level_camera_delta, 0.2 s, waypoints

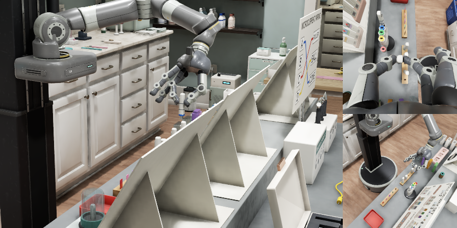R 48 472 1838, -30 80 -53, -91 -6 42, 12, tips 0 -19 175, 30 95 176, 0 16 177, -30 95 176. Camera 1536, 1 27 96, 100 -2 0

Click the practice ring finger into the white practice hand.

R503488449499500500488t500516494i500500500m500476489r500500500
